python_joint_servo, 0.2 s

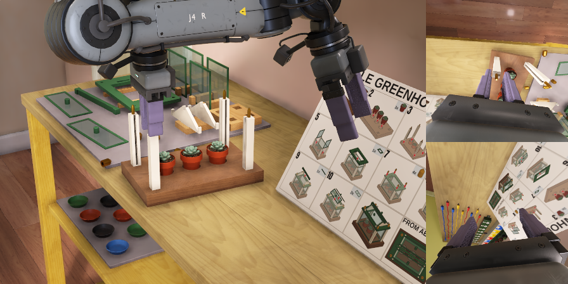R joints -13 20 -15 113 22 -81 34, 405 -304 261, 32 -22 -92, 56 83 0, 94. L joints -3 16 -77 101 -1 -85 92, 106 -34 163, 0 1 -100, -23 97 1, 26. Torso joints 726. Base. Camera -17 -1251 688, 18 89 -42, 98 -20 0
right.servo_j([-0.235, 0.351, -0.268, 1.979, 0.388, -1.412, 0.592])
right.gripper.move(0.094)
left.servo_j([-0.059, 0.286, -1.339, 1.771, -0.019, -1.486, 1.600])
left.gripper.move(0.026)
torso.move(0.726)
base.move(0.000, 0.000, 0.000)

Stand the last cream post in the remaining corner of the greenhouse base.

left.gripper.move(0.010)
